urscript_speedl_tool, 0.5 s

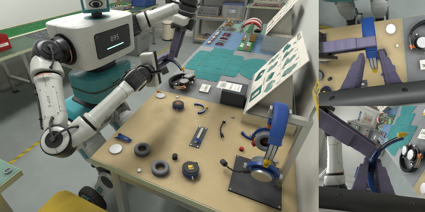R 23 341 867, 42 6 91, 16 98 -14, 15. L 54 321 851, -25 97 3, 41 8 91, 35. Base. Camera 592, -1 56 83, 100 1 0

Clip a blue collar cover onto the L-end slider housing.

speedl(in_tool([0.000, 0.000, 0.000, 0.00, 0.00, 0.00]), a=5) # right
rq_move(255) # right
speedl(in_tool([0.000, 0.000, 0.000, 0.00, 0.00, 0.00]), a=5) # left
rq_move(255) # left
set_base([0.000, 0.000, 0.000])
